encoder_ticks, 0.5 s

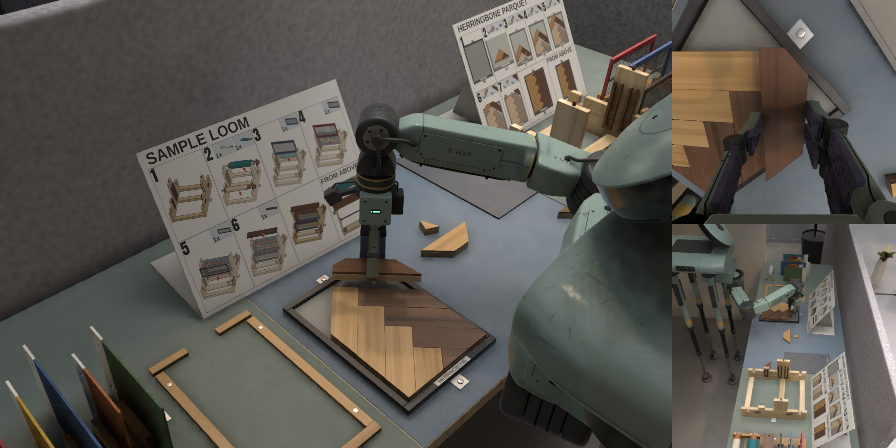R joints 72 100 -78 110 -69 99 -4, 639 -106 885, -9 9 -99, 70 -70 -13, 43. Torso joints 586. Base. Camera 16 565 1677, 58 -54 -62, -68 -73 0
2873,3181,1162,3299,1260,3170,1999,43,586,0,0,2048

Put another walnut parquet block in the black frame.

2875,3171,1148,3309,1246,3159,2002,34,586,0,0,2048
